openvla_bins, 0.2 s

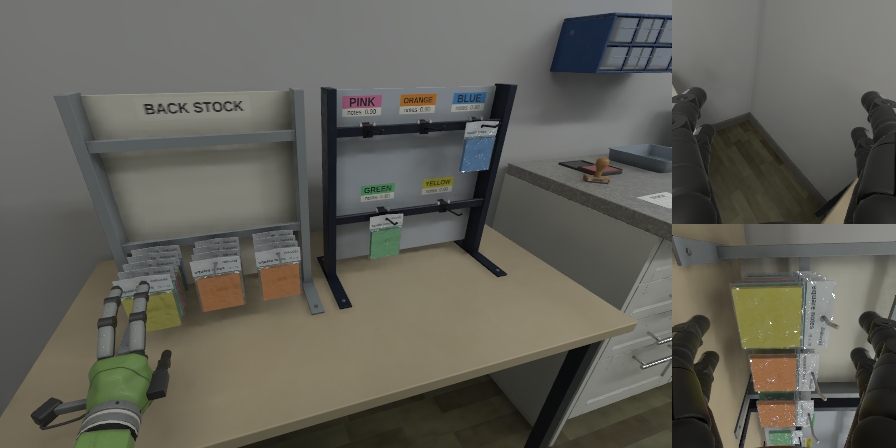R -308 166 515, -29 -43 85, 0 -89 -45, 126, tips 18 -71 147, 18 72 146, -18 72 147, -18 -72 147. L -608 52 195, -87 -2 49, 41 -59 70, 126, tips 18 74 147, 18 -74 147, -18 -74 147, -18 74 147. Base. Head -5 27. Camera 507, 0 -89 -46

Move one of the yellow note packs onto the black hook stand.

122 119 146 128 128 129 255 128 128 128 128 128 128 128 128 128 128 128 128 128 128 128 128 128 128 255 128 128 128 128 128 128 128 128 128 128 128 128 128 128 128 128 128
